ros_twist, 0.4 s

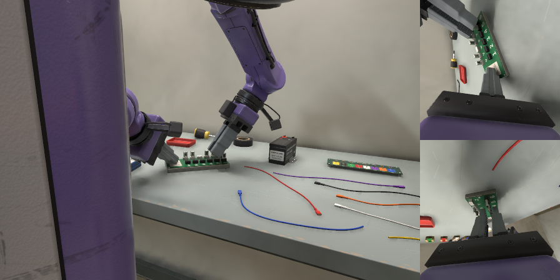R 521 -396 43, 4 57 -82, -100 7 0, 15. L 536 -289 26, 49 -59 -64, -41 50 -77, 0. Camera -106 -162 236, 92 -32 -25, -33 -95 1

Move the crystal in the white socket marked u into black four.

right_twist: {linear: {x: 0.063, y: 0.116, z: 0.035}, angular: {x: 0.00, y: 0.00, z: 0.00}}
right_gripper: {position: 0.015}
left_twist: {linear: {x: 0.000, y: 0.000, z: 0.000}, angular: {x: 0.00, y: 0.00, z: 0.00}}
left_gripper: {position: 0.000}
